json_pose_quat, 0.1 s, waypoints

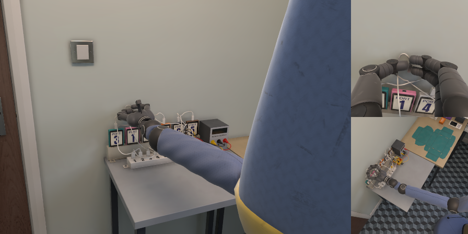R 1072 -395 214, 94 -34 0, -34 -93 12, 1, tips 0 -13 158, 15 8 159, -15 14 162. Base. Camera 48 349 602, 67 -67 -31, -70 -72 4
{"arm": {"position": [1.072, -0.395, 0.214], "rotation": [0.163, 0.702, -0.081, 0.688], "gripper": 0.001, "thumb": [0.000, -0.013, 0.158], "index": [0.015, 0.008, 0.159], "middle": [-0.015, 0.014, 0.162]}, "base": [0.000, 0.000, 0.000]}

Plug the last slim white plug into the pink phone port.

{"arm": {"position": [1.075, -0.395, 0.214], "rotation": [0.166, 0.702, -0.084, 0.688], "gripper": 0.000, "thumb": [0.000, -0.004, 0.153], "index": [0.015, 0.003, 0.156], "middle": [-0.015, 0.002, 0.156]}}
